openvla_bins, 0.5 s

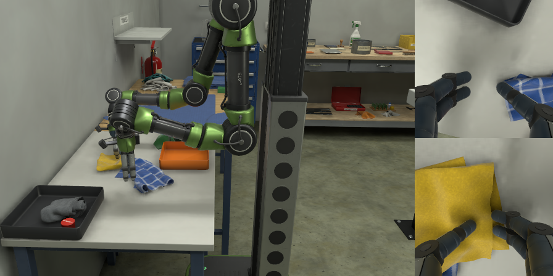R -383 67 1633, -2 93 37, -12 -37 92, 21, tips 0 -19 145, 12 19 146, -12 19 146. L -259 116 1259, 0 93 37, -25 -36 90, 35, tips 0 26 145, 12 -25 147, -12 -25 146. Base. Camera 686, 1 -93 -37

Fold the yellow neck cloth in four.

128 127 128 128 128 128 27 128 131 129 128 125 129 128 125 129 128 128 128 128 128 128 71 128 128 128 128 128 128 128 128 128 128 128 128
